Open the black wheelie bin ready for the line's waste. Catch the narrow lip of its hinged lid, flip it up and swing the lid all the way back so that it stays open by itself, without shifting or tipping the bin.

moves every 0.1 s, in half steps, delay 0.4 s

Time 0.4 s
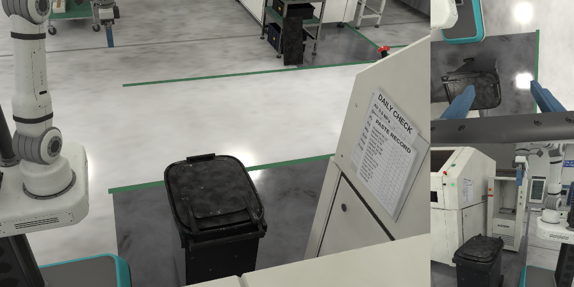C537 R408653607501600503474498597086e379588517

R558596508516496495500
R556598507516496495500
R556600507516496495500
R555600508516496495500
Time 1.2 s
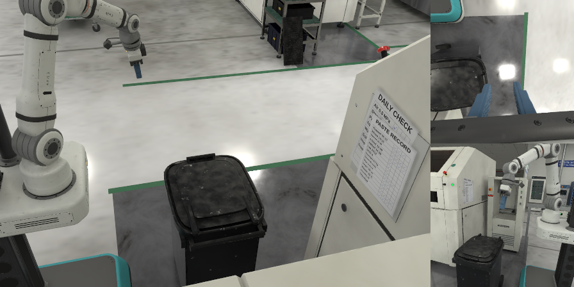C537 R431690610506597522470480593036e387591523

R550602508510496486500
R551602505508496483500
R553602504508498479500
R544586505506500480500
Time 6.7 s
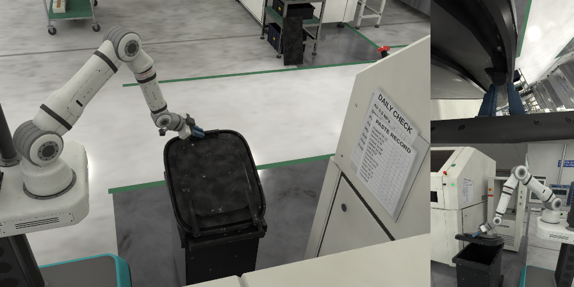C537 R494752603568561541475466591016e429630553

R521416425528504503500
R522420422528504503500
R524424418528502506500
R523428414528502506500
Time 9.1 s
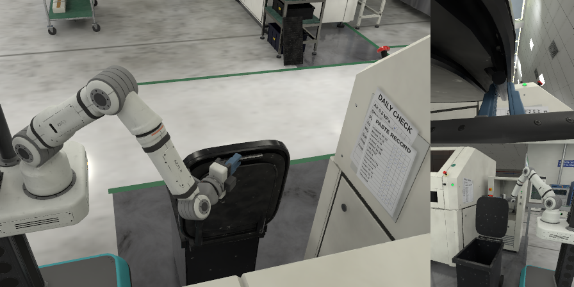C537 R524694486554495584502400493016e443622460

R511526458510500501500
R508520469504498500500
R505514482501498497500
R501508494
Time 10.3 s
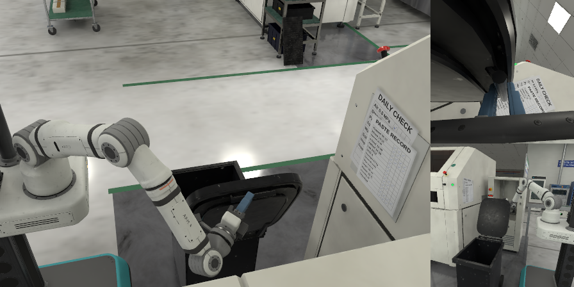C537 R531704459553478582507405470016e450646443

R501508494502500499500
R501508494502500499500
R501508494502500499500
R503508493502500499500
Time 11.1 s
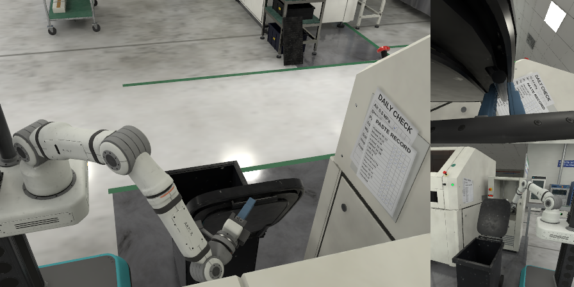C537 R533706455553476581508406466016e450650441

hold
hold
hold
R500500500
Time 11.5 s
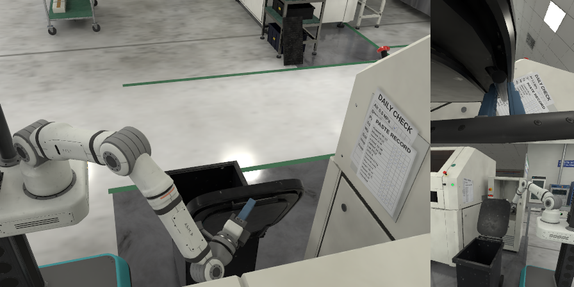C537 R533706455553476581509406466016e450650441

hold
hold
hold
hold
R500500500500500500514
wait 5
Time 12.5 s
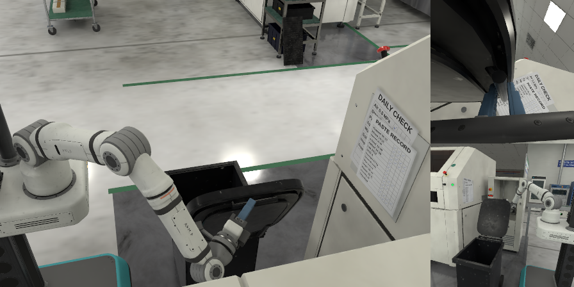C537 R533706455553476581509406466017e450650441

R496502493500500500506
R489510483
R480516468500502500534
R469518451
R453510437501500497500
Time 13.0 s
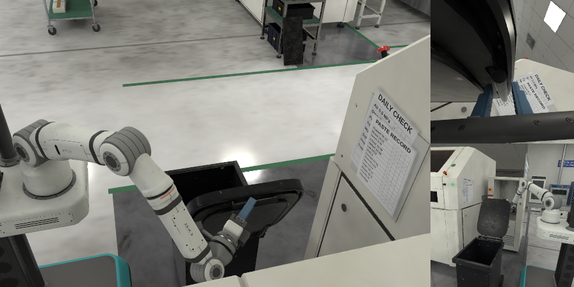C537 R533706455553476581509406466030e450650441

R436496429
R429472429
R429446434
R444438446
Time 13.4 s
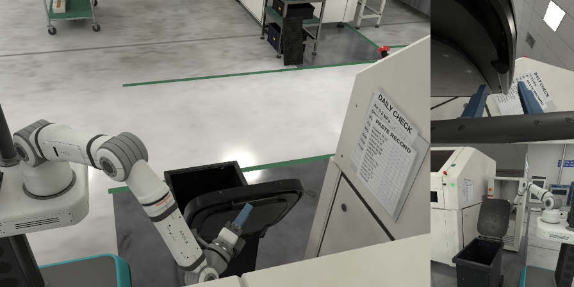C537 R528709449554476581508406466054e448652437

R463444460
R480464477
R492484491
hold
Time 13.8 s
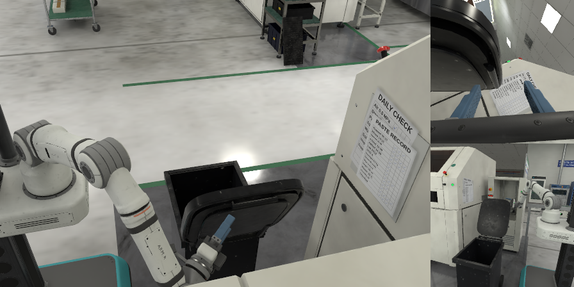C537 R514704434553475581508406466070e439648428

hold
hold
hold
hold
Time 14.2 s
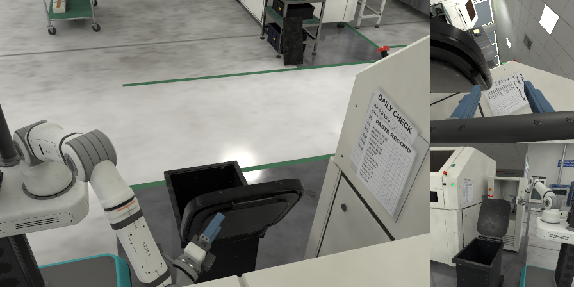C537 R509696428553475581508406466070e434642427

hold
hold
hold
hold
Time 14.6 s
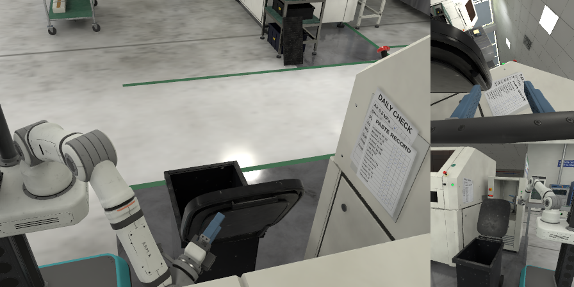C537 R509696428553475581508406466070e434643427

hold
hold
hold
hold
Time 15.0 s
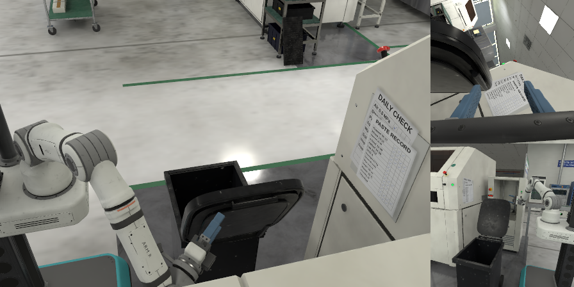C537 R509696428553475581508406466070e434643427

done
